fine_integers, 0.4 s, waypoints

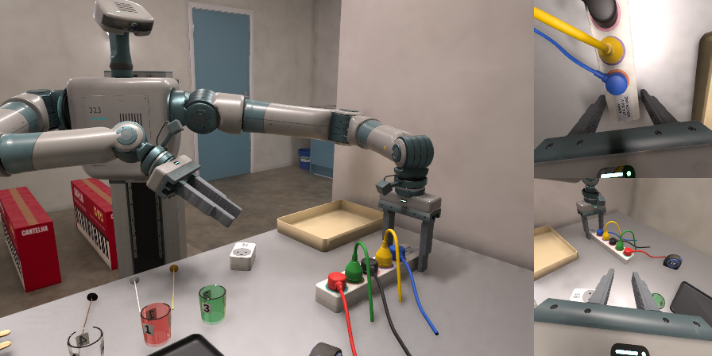R 502 357 160, 19 82 -55, 97 -23 0, 41. L 412 759 18, -3 4 -100, -78 -63 0, 80. Camera 1252 424 438, -97 1 -26, 1 100 0
50213,35743,16019,-18351,-14495,-9909,4070,41176,75888,1838,-28117,13484,691,7979

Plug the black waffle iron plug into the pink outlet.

50241,35713,16000,-18351,-14484,-9929,4070,41186,75921,1752,-28130,13486,702,5139
